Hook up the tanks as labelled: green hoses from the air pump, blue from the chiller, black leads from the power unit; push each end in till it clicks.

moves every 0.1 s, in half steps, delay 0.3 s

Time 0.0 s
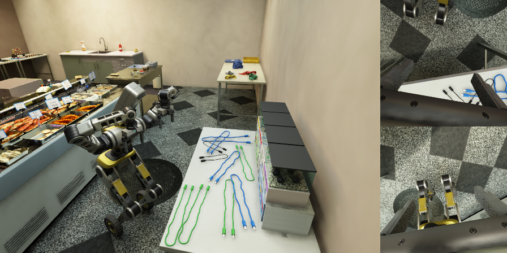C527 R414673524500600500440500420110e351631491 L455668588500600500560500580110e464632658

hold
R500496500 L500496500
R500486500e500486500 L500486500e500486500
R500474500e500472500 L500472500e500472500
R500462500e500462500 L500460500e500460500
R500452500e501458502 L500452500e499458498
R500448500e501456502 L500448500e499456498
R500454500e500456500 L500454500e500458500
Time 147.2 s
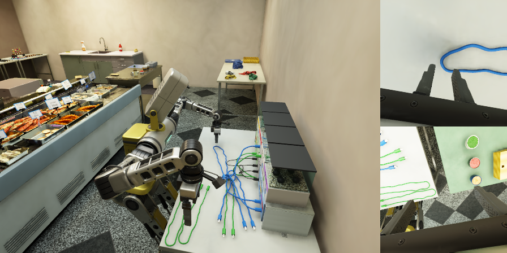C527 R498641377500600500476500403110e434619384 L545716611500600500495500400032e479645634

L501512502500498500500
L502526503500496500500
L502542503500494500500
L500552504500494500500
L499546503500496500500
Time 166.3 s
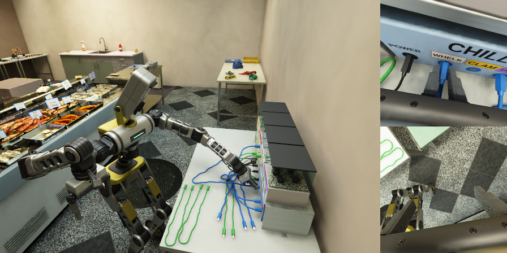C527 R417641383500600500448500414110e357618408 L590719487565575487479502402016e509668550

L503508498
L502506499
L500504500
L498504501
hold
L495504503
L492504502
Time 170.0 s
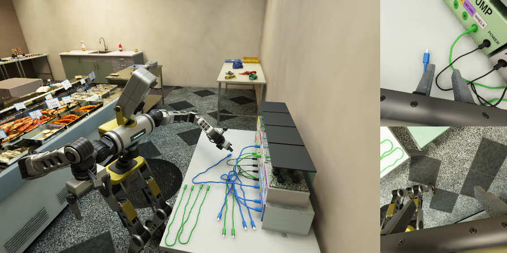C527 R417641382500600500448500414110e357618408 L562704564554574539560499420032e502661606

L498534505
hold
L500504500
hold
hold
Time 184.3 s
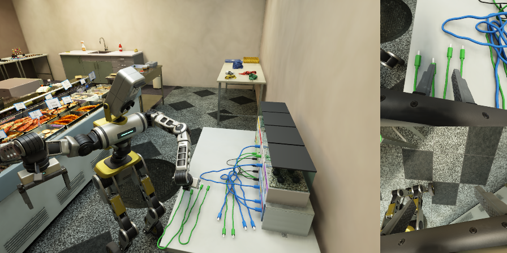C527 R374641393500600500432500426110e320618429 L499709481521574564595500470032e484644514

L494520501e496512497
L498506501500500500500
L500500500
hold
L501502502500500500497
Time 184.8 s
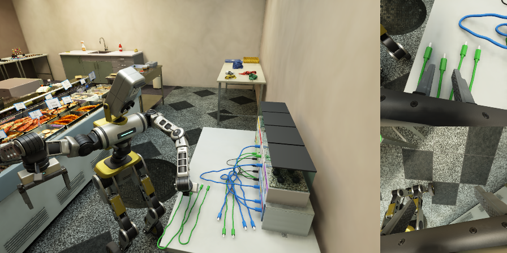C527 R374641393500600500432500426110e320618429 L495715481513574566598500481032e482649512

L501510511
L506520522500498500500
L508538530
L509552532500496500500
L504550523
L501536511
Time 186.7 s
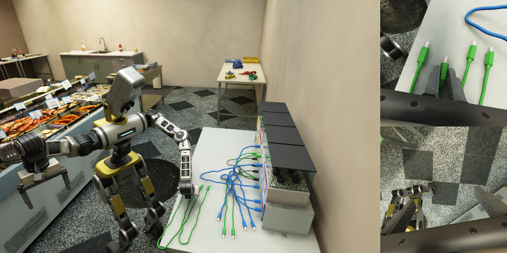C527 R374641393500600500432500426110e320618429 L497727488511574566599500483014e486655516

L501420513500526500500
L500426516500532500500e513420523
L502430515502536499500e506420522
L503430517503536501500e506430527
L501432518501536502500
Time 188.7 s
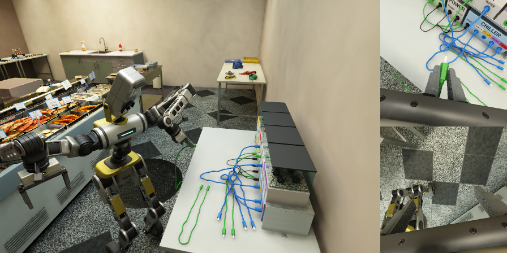C527 R374641393500600500432500426110e320618429 L500659508565574515524499403014e493600563

L521478534500524500500
L515486522500516500500
L506494510
hold
hold
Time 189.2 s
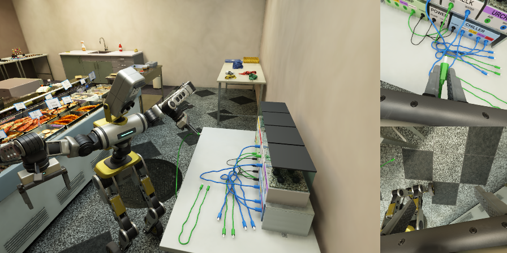C527 R374641393500600500432500426110e321618429 L506648519567574495493499400014e494607591

hold
hold
L502500499
hold
hold
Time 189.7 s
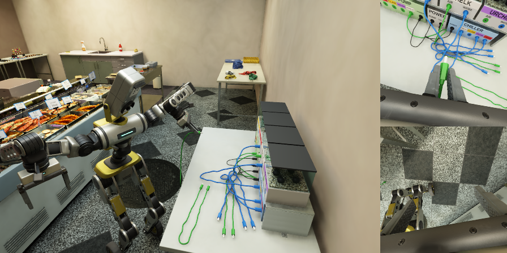C527 R374641393500600500432500426110e321618429 L507648520567574494491500400014e494607592

hold
hold
hold
hold
hold
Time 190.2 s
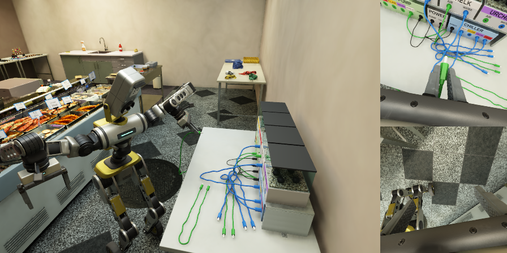C527 R374641393500600500432500426110e321618429 L507648520567574494491500400014e494607592

hold
hold
hold
hold
hold
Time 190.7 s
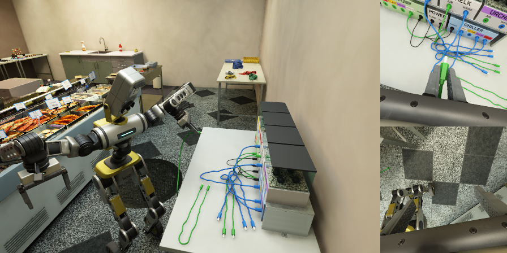C527 R374641393500600500432500426110e321618429 L507648520567574494491500400014e494607592

hold
hold
hold
hold
hold
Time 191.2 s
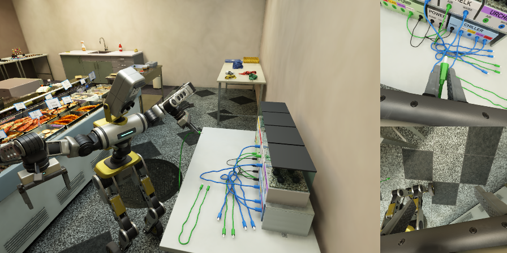C527 R374641393500600500432500426110e321618429 L507648520567574494491500400014e494607592

hold
hold
hold
hold
hold
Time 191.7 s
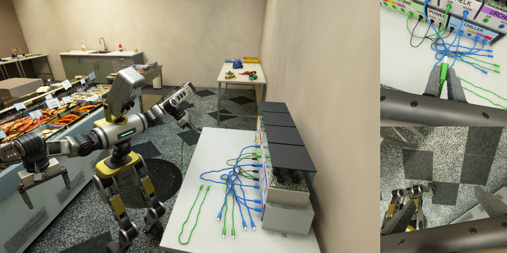C527 R374641393500600500432500426110e321618429 L507648520567574494491500400014e494607592

hold
hold
hold
hold
hold
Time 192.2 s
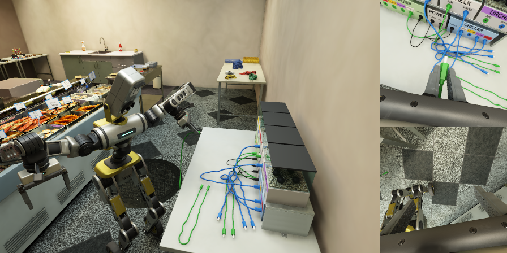C527 R374641393500600500432500426110e321618429 L507648520567574494491500400014e494607592

hold
hold
hold
hold
hold
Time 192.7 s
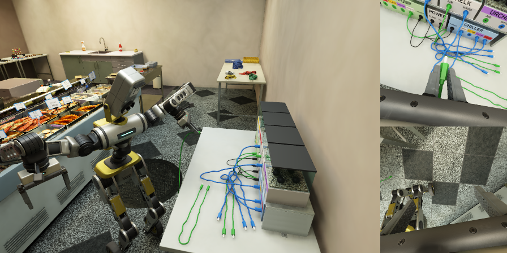C527 R374641393500600500432500426110e321618429 L507648520567574494491500400014e494607592

hold
hold
hold
hold
hold
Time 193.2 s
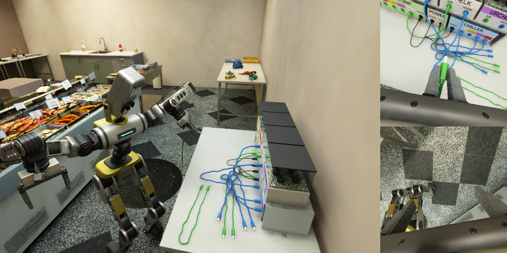C527 R374641393500600500432500426110e321618429 L507648520567574494491500400014e494607592

hold
hold
hold
hold
hold
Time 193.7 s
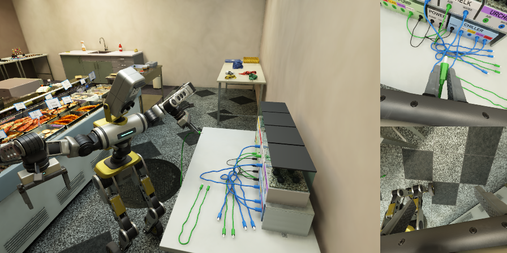C527 R374641393500600500432500426110e321618429 L507648520567574494491500400014e494607592

hold
hold
hold
hold
hold
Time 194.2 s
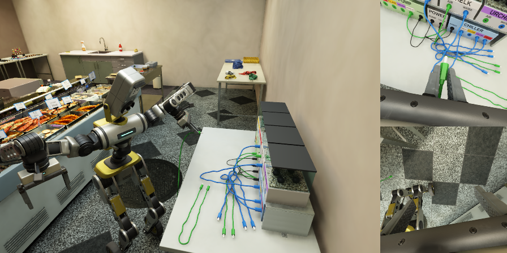C527 R374641393500600500432500426110e321618429 L507648520567574494491500400014e494607592

hold
hold
hold
hold
hold
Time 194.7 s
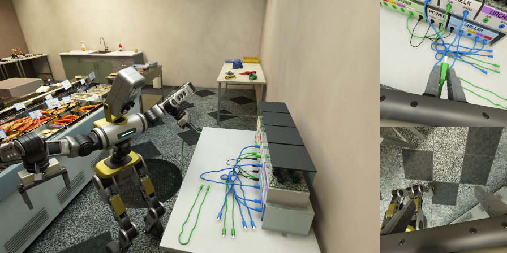C527 R374641393500600500432500426110e321618429 L507648520567574494491500400014e494607592

hold
hold
hold
hold
hold
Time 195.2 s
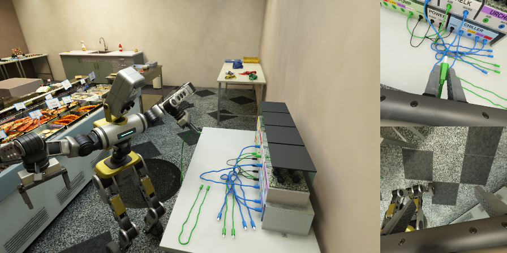C527 R374641393500600500432500426110e321618429 L507648520567574494491500400014e494607592

hold
hold
hold
hold
hold
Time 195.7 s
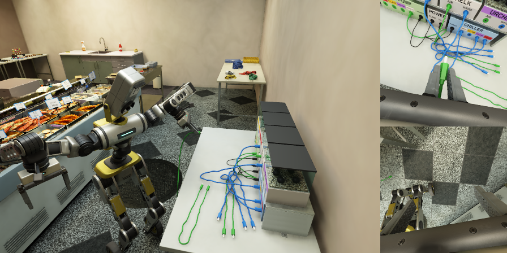C527 R374641393500600500432500426110e321618429 L507648520567574494491500400014e494607592

hold
hold
hold
hold
hold
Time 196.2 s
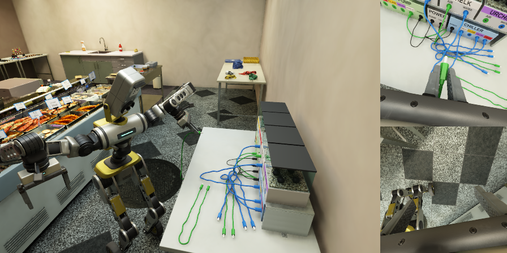C527 R374641393500600500432500426110e321618429 L507648520567574494491500400014e494607592

hold
hold
hold
hold
hold
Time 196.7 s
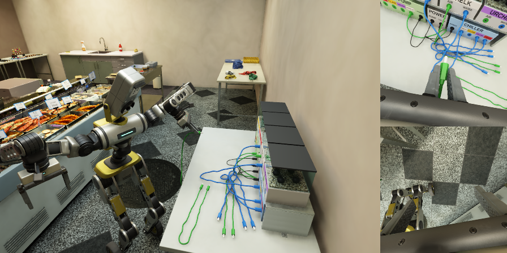C527 R374641393500600500432500426110e321618429 L507648520567574494491500400014e494607592

hold
hold
hold
hold
hold
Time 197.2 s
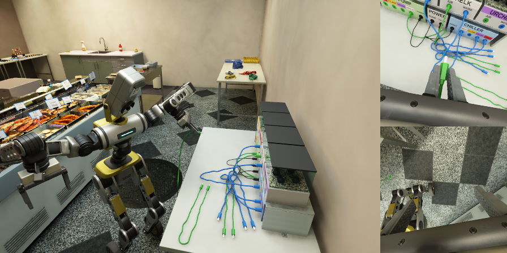C527 R374641393500600500432500426110e321618429 L507648520567574494491500400014e494607592

hold
hold
hold
hold
hold
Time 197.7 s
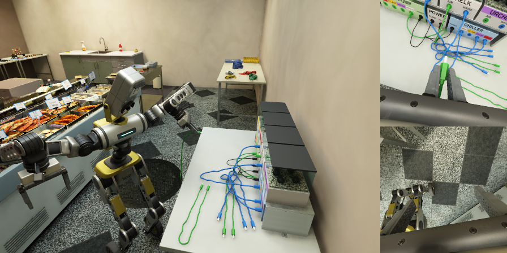C527 R374641393500600500432500426110e321618429 L507648520567574494491500400014e494607592

hold
hold
hold
hold
hold
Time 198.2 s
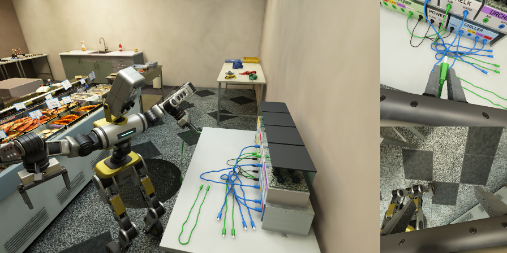C527 R374641393500600500432500426110e321618429 L507648520567574494491500400014e494607592

hold
hold
hold
hold
hold
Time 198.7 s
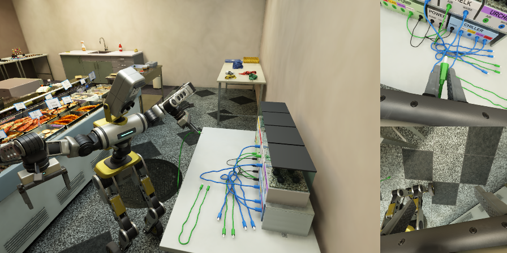C527 R374641393500600500432500426110e321618429 L507648520567574494491500400014e494607592

hold
hold
hold
hold
hold
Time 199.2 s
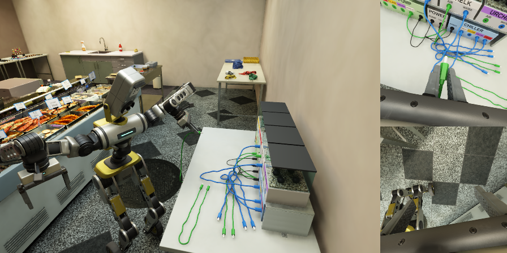C527 R374641393500600500432500426110e321618429 L507648520567574494491500400014e494607592

hold
hold
hold
hold
hold
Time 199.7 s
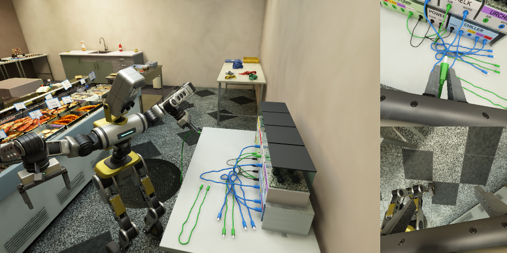C527 R374641393500600500432500426110e321618429 L507648520567574494491500400014e494607592

hold
hold
hold
L500484500
L503464501500502500500
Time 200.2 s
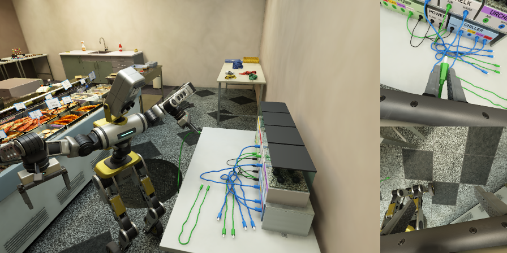C527 R374641393500600500432500426110e321618429 L507648520567574494491500400014e494607592

L505434504501502497500
L509410511500500496500e479478512
L514394517500502491500e476478518
L521390525498504485500e478484522
L528390533498504480500e482492526
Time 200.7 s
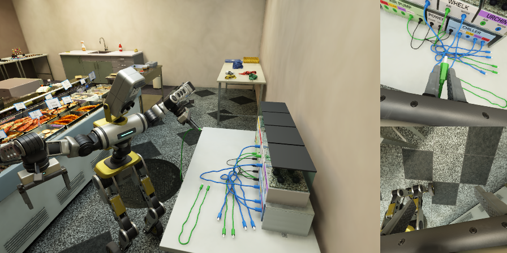C527 R374641393500600500432500426110e321618429 L508640520567574493490500400014e493606593

L533392539497504479500e483498528
L539398545498504476500e485504531
L544402549497504474500e488510532
L547404551497506474500e498520529
L549408555497506474500e506526522
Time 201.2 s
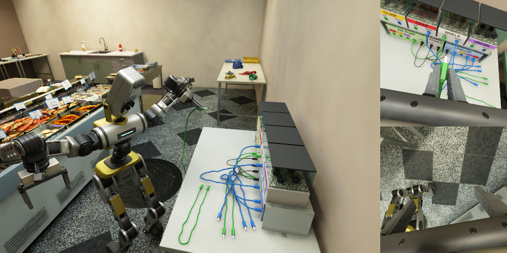C527 R374641393500600500432500426110e320618429 L514611528576564490487500401014e487602599

L552412560495506475500e511532519
L554416564495504475500e513534515
L557420564495504475500e511530512
L558422566497506474500e510528510
L557422569497506474500e509526508
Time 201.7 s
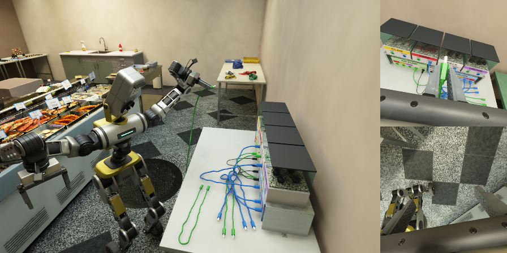C527 R374641393500600500432500426110e320618429 L527586542588545483482500402014e487608605

L557426569495504475500e507518505
L557428569494504478500e505514504
L556428572495504480500e505504497
L553428573496504484500
L540430567498502488500
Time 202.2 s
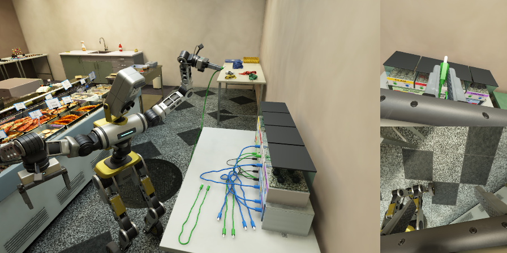C527 R374641393500600500432500426110e320618429 L542565560595523478477500403014e490615608

L498442533
L452464497e497480486
L433514476501500502500
L437564474500500504500
L456600488502500508500
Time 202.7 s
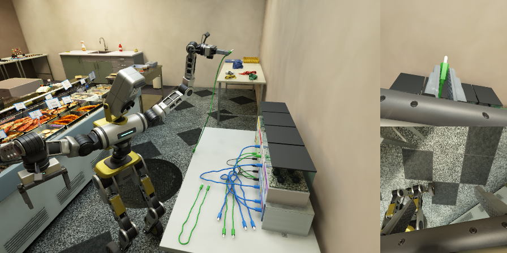C527 R374641393500600500432500426110e320618429 L553547576596511474474500403014e489611606

L472614500502500512500
L487620510503500517500
L498620517505500520500
L507618524506500519500
L512616525506500519500
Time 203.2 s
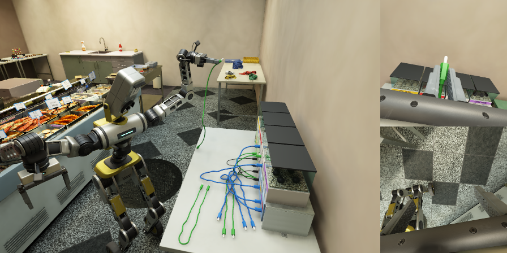C527 R374641393500600500432500426110e320618429 L539563572596515475475500403014e490622612

L517614527504500519500
L522612527504500519500
L525608525504498519500e468560525
L524598523504498516500e475552516
L521572516504500511500e481536511
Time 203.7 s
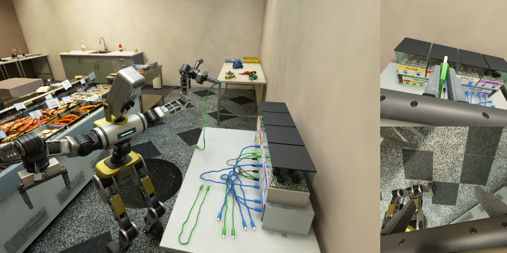C527 R374641393500600500432500426110e320618429 L542597579591533477475500403014e483645625

L513544511502500508500e486520508
L505520504e493506504
L501506502
hold
hold
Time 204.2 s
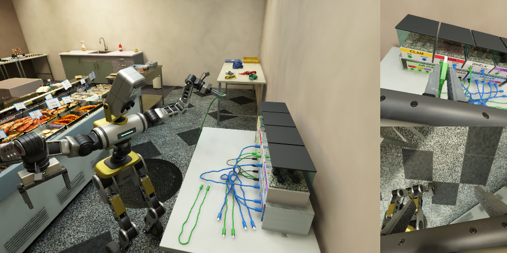C527 R374641393500600500432500426110e320618429 L547617584587544479476500403014e478654628

hold
hold
hold
hold
hold
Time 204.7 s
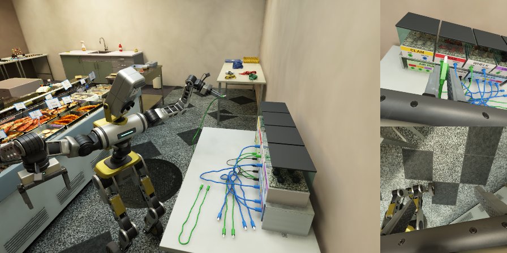C527 R374641393500600500432500426110e320618429 L547617584587544479476500403014e478654629

hold
hold
hold
hold
hold
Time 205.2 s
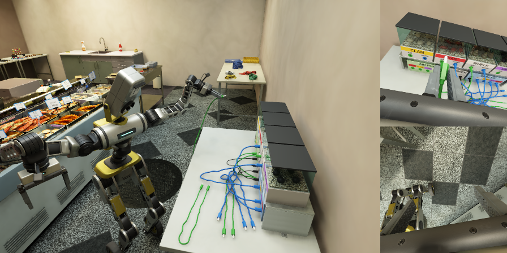C527 R374641393500600500432500426110e320618429 L547617584587544479476500403014e478654629

hold
hold
hold
hold
hold
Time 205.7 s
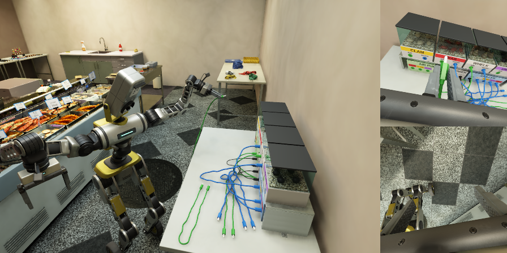C527 R374641393500600500432500426110e320618429 L547617584587544479476500403014e478654628

hold
hold
hold
hold
hold
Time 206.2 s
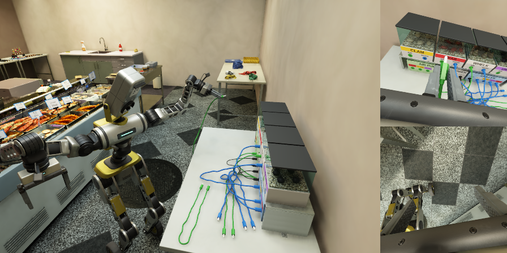C527 R374641393500600500432500426110e320618429 L547617584587544479476500403014e478654628

hold
hold
hold
hold
hold
